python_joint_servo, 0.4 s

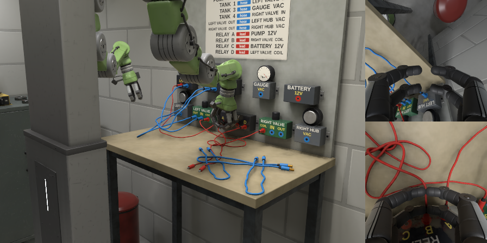R joints -19 20 31 41 159 99 78, 599 21 56, 10 21 -97, -1 98 21, 0, tips 19 -7 132, 18 7 131, -18 8 131, -18 -8 131. L joints 42 5 47 54 65 -131 -121, 489 469 133, 23 -20 -95, 65 76 0, 14, tips 19 15 131, 18 -15 130, -18 -15 131, -18 15 130. Torso joints 827. Base. Camera -517 -888 395, 68 70 -21, 72 -70 0
right.servo_j([-0.323, 0.355, 0.535, 0.713, 2.780, 1.726, 1.358])
right.gripper.move(0.000)
right.move_thumb(0.019, -0.007, 0.132)
right.move_index(0.018, 0.007, 0.131)
right.move_middle(-0.018, 0.008, 0.131)
right.move_ring(-0.018, -0.008, 0.131)
left.servo_j([0.740, 0.093, 0.825, 0.940, 1.139, -2.278, -2.113])
left.gripper.move(0.014)
left.move_thumb(0.019, 0.015, 0.131)
left.move_index(0.018, -0.015, 0.130)
left.move_middle(-0.018, -0.015, 0.131)
left.move_ring(-0.018, 0.015, 0.130)
torso.move(0.827)
base.move(0.000, 0.000, 0.000)

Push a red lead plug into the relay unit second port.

right.servo_j([-0.327, 0.250, 0.647, 0.796, 2.720, 1.845, 1.321])
right.gripper.move(0.018)
right.move_thumb(0.019, -0.017, 0.131)
right.move_index(0.018, 0.017, 0.131)
right.move_middle(-0.018, 0.017, 0.131)
right.move_ring(-0.018, -0.017, 0.131)
left.servo_j([0.742, 0.090, 0.829, 0.942, 1.141, -2.280, -2.112])
left.move_thumb(0.019, 0.016, 0.131)
left.move_index(0.018, -0.015, 0.131)
left.move_middle(-0.018, -0.016, 0.131)
